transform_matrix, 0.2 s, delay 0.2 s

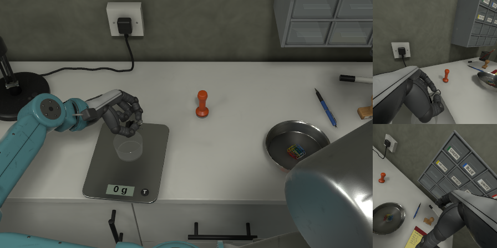R 479 -120 302, 0 0 -100, 100 0 0, 96, tips 15 -12 123, 21 106 124, 4 106 125. L 511 338 113, -9 -69 -72, -99 14 -1, 3, tips 18 -33 107, 18 -58 108, 6 -44 65. Camera -60 216 820, 63 2 -78, 2 -100 -1
right matrix: -0.001 1.000 0.000 0.479 1.000 0.001 0.000 -0.120 0.000 0.000 -1.000 0.302; gripper: 0.096; thumb: 0.015 -0.012 0.123; index: 0.021 0.106 0.124; middle: 0.004 0.106 0.125
left matrix: -0.111 -0.989 -0.093 0.511 -0.707 0.145 -0.693 0.338 0.699 -0.011 -0.715 0.113; gripper: 0.003; thumb: 0.018 -0.033 0.107; index: 0.018 -0.058 0.108; middle: 0.006 -0.044 0.065

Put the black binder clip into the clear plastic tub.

right matrix: -0.001 1.000 -0.001 0.480 1.000 0.001 0.000 -0.120 0.000 -0.001 -1.000 0.301
left matrix: -0.102 -0.990 -0.102 0.505 -0.680 0.144 -0.719 0.353 0.726 -0.004 -0.688 0.104; gripper: 0.000; thumb: 0.018 -0.035 0.105; index: 0.019 -0.055 0.106; middle: 0.006 -0.045 0.065
